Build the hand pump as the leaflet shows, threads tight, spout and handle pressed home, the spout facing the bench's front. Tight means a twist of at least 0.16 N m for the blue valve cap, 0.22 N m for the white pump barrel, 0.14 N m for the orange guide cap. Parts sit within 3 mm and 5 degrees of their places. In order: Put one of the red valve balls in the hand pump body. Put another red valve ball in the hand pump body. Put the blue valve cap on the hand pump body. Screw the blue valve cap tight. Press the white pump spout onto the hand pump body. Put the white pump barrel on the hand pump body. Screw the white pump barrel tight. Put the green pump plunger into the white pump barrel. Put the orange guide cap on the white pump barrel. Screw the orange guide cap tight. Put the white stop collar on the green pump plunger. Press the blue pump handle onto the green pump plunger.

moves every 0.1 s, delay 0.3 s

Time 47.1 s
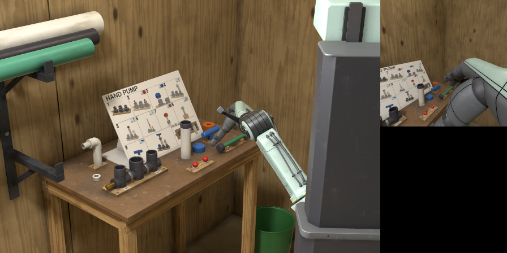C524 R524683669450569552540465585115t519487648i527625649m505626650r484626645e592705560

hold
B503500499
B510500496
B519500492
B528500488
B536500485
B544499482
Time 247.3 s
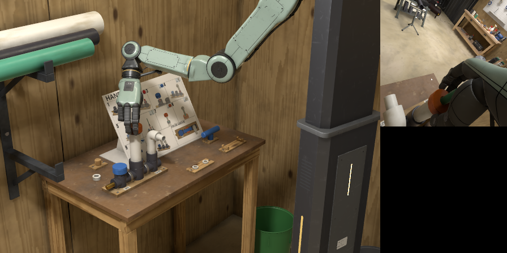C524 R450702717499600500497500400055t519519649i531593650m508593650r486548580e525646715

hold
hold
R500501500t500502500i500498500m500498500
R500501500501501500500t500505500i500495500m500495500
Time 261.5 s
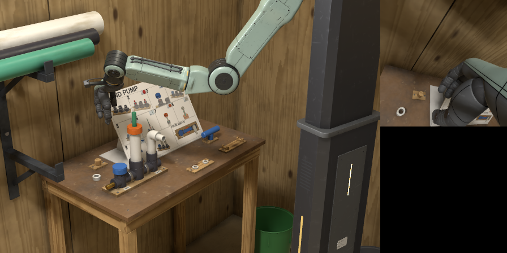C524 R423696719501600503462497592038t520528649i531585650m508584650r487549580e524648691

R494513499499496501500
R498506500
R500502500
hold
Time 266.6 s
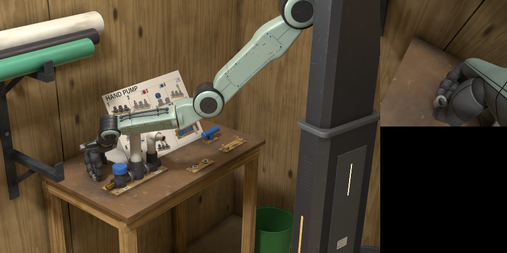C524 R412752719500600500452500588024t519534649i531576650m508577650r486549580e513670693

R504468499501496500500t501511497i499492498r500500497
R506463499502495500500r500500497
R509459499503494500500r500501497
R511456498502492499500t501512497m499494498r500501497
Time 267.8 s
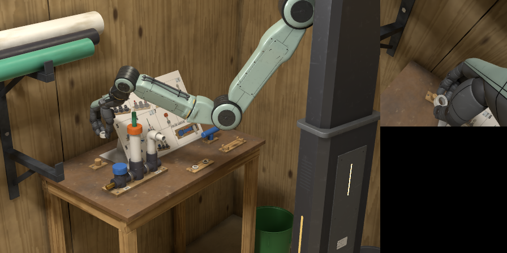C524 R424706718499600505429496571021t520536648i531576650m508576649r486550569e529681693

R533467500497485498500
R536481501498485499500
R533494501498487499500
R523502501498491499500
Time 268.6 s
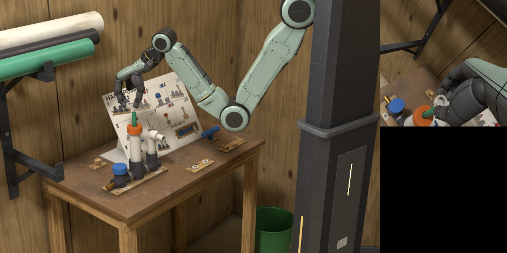C524 R448681717499600501407499537021t520536648i531576650m508576649r486551567e537685699

hold
R501501500
R502502499500500501500t500512497
R502504499
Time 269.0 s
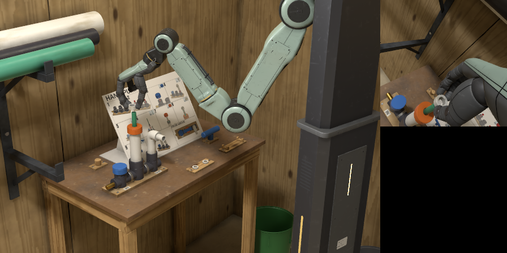C524 R449682717500600500407500536021t520536648i531576650m508576649r486551567e538686699

R502505499500500501500
R501506500
R500507500
R500510500
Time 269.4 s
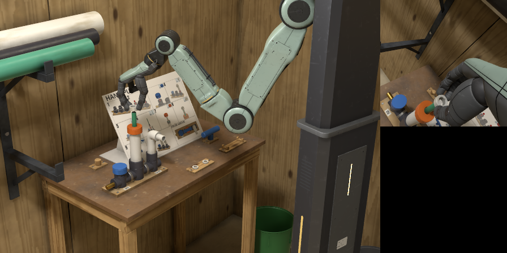C524 R450683717499600500407499536021t519536648i531576650m508576649r486551567e540686699

R500513500
R501518499
R501520499
R501519500
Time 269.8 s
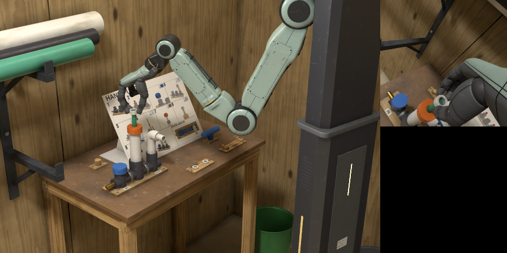C524 R450687717499600500407499536021t519536648i531576650m508576649r486551567e542688698

R500516500
R500512500
R500506500
R500502500
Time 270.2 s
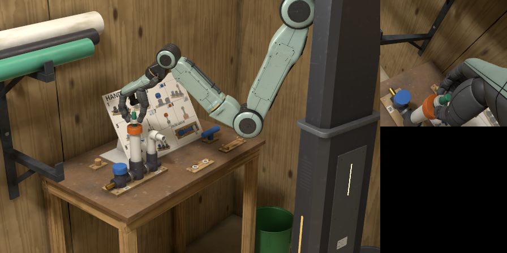C524 R450695716499600500407499536021t519536648i531576650m508576649r486551567e548690697

hold
hold
Rt501506498i500497499m500497499
Rt501500500i500499500m500499500
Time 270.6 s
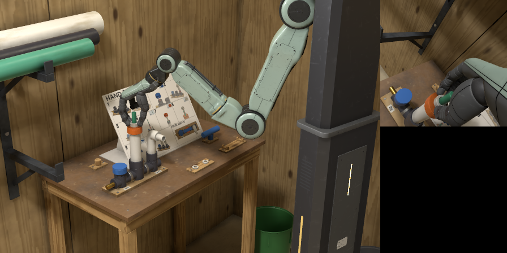C524 R450698716499600500407499536021t519536648i531576650m508576649r486551567e550690697

Rt500499500i500501500m500501500
hold
Rt500499500i500501500m500502500
Ri500502500
R500497500t500495500i500506500m500505500r500500501
R500493500t500494500i500507500m500506500r500498506
R500485500i500505500
R500477500r500499506
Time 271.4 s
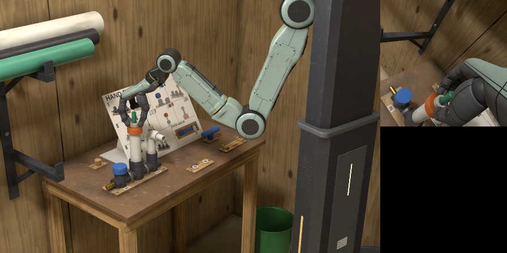C524 R450698716499600500407499536026t519534648i531578650m508579650r486551567e550690697

R501471500r500499507
R501469500r500499506
R500475500
R500484500
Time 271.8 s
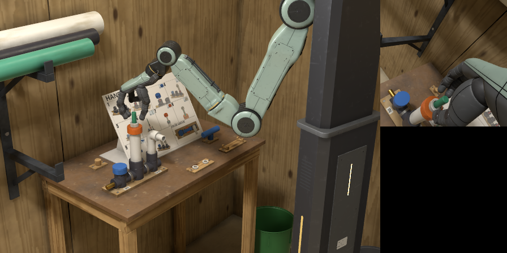C524 R450690716499600500407499536037t519528648i531584650m508584650r486549574e546689698

R500493500r500500501
hold
hold
R503499504t500498500i500502500m501502500
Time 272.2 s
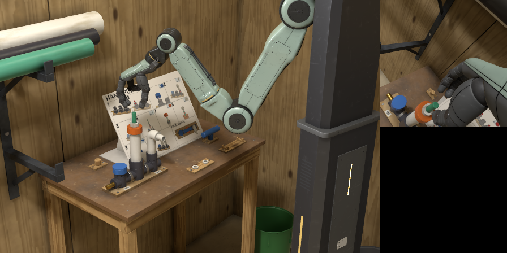C524 R450680716498600500407498536037t519528648i531584650m508584650r487548579e539686699

R507498510501500501500
R514498519501501502500
R521499527501501502500m500501500
R527503533502501502500
R531507537503502503500
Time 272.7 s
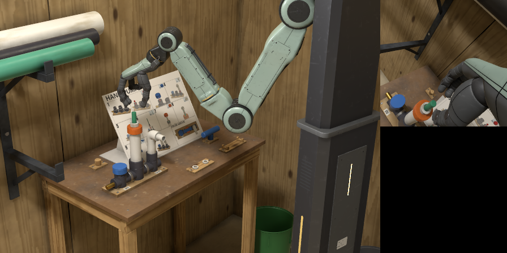C524 R452680718498600501407498536040t519527648i531586650m508586650r487548580e540686700

R533512536502503503500
R533516534502503503500
R533520531503503503500
R534523529503503503500
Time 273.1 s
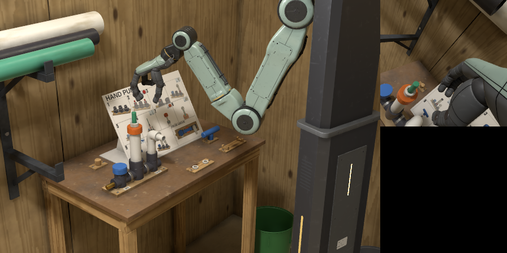C524 R463681733494600504408493538041t519526648i531586650m508587650r487548580e550690703

R534525527503503504500
R534528526503504504500
R533529526503504504500
R532529527503504504500
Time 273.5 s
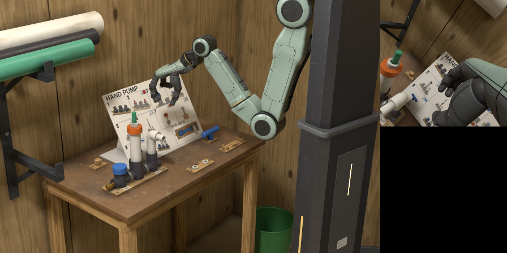C524 R478690747489599507410487541041t519526648i531586650m508587650r487548580e567694701

R531530528503505504500
R531529528503505504500
R530528529503505504500
R530527531503505504500
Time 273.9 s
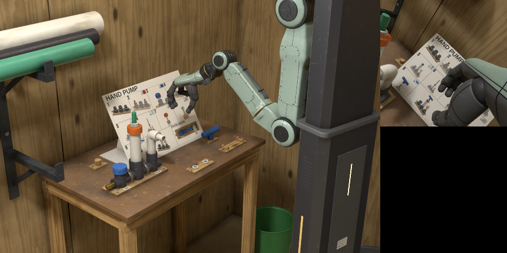C524 R492702759483598512413479546041t519526648i531586650m508587650r487548580e583696690

R529526532503506504500
R529526533503506504500
R528525534503506504500
R527524534503506504500
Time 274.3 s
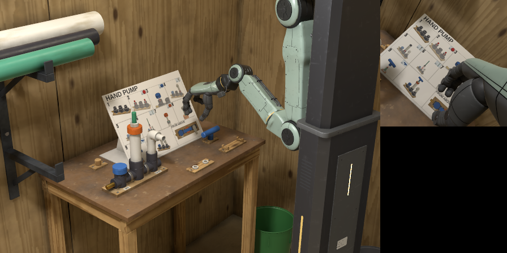C524 R506715773477596517419472551041t519526648i531586650m508587650r487548580e587695681

R523522531502505504500
R518519527502505504500
R512514519502504502500
R507509511501502501500
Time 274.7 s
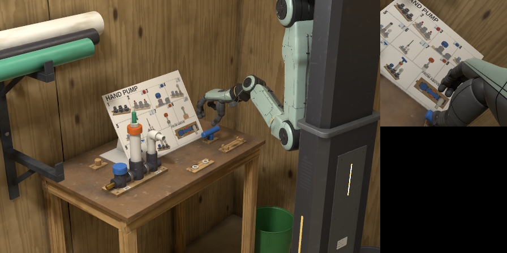C524 R518726788472593523426464557041t519526648i531586650m508587650r487548580e585695680

R503504505501501500500
hold
hold
hold
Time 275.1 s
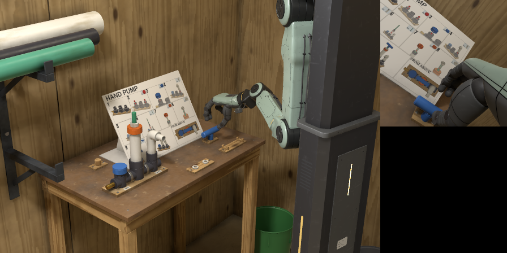C524 R524732797469591526431459560041t519526648i531586650m508587650r487548580e583695684

R498503501
R497508502
R495514504
R493519505
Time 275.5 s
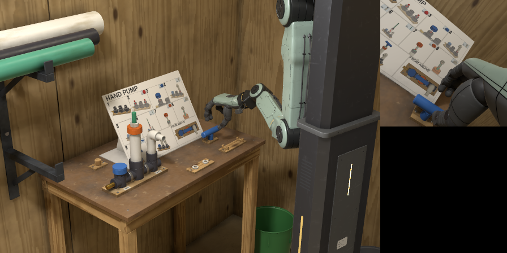C524 R525733797469591527431459560041t519526648i531586650m508587650r487548580e583695684

R493519505
R495515505
R497510503
R499505501
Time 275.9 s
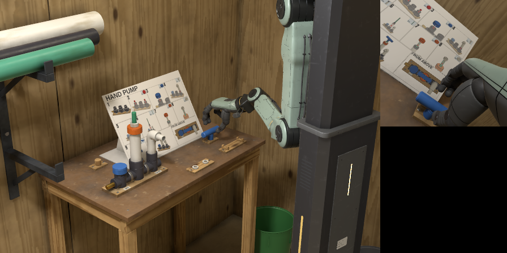C524 R522738799469591526431459560041t519526648i531586650m508587650r487548580e583696686

hold
R500500500
hold
hold
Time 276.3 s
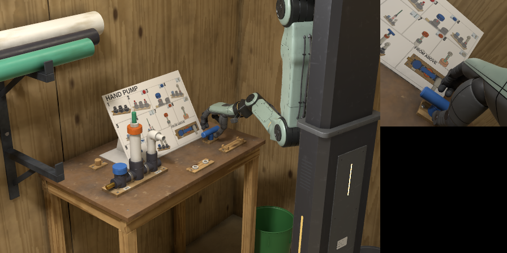C524 R521743801469591527431459560041t519526648i531586650m508587650r487548580e583696688

R500501500t501503500i500497500m500497500
Rt501507500i500494500m500493500
Rt500510500i500491500m500490500
R499501501t500510500i500490500m500489500
Rt501511497i499494499m500495498r500500499
Rt502521493i498490497m499491496r500500497
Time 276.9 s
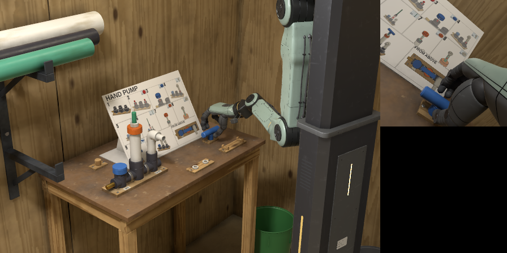C524 R521744801469591527431459560033t520530648i531582650m508582650r487548580e583696688

R500501500t502522493r500500496
Rt502523493i499489497m499489496
Rt502523493r500500497
Rt502524492i499488496m500489496r500501497
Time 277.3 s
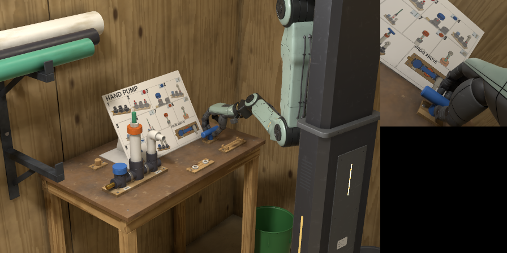C524 R521744801469591526431460560020t520537648i530576649m508576649r487548578e583696688

R499499501m500488495
R499496501t502526491i498487496r500501498
R497488499
R493480495t503528490m499487495
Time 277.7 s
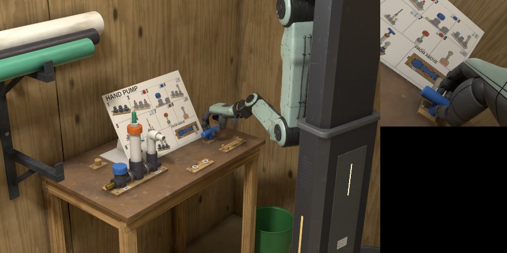C524 R521744801469591526431460560019t519537648i531576649m508576649r486549574e583696688

R485473488500499501500
R477471480500499502500t504530488i498487495m499486494r500500499
R472471475t504531488i498486495
R470471472500499501500m498485494r500501498
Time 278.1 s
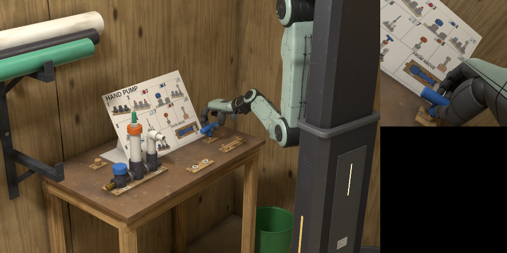C524 R519738799469591526431460560019t519537648i531575649m509576649r486550572e583696687

R469470471500499502500t505532487i498485495
R470471471t505533487m498484493
R470471471t505534486i497484494r500500499
R470469471499499502500
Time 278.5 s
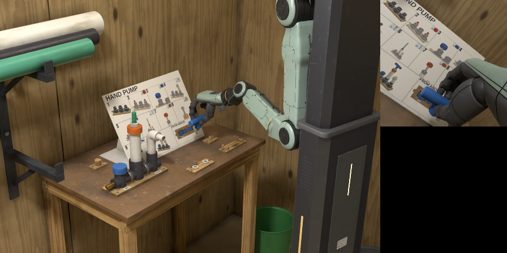C524 R506724788468591526431458559019t519538648i531575649m508576649r486550571e586695682

R472469471t505536485i497483494m500483493r500501499
R473469470500499501500t505536484i498482493m500483492r500501499
R472469469500499501500t505537484r500501498
R472470468t505536484
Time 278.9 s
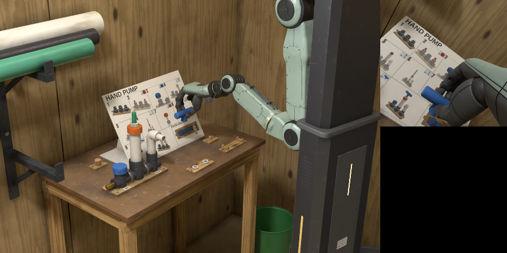C524 R492711775466590526431457559018t519538648i530575649m507575649r486551570e589695682

R473471468t505536485i498483494
R474471467
R474473465t505534486m499484493
R474474464t504533486i498484494
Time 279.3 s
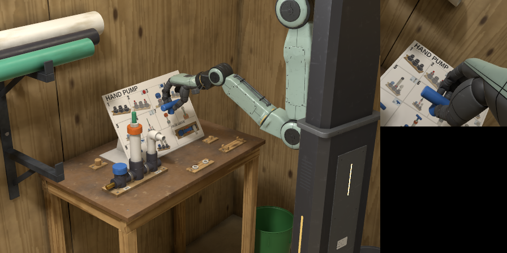C524 R480697760465590526432457559018t519538648i530575649m508575649r486552568e588695686

R473475463500500499500t504532487i498485495m499485494
R473478462
R473480461499500499500t504531488m499486494
R474483460499500498500t504530488i498486495
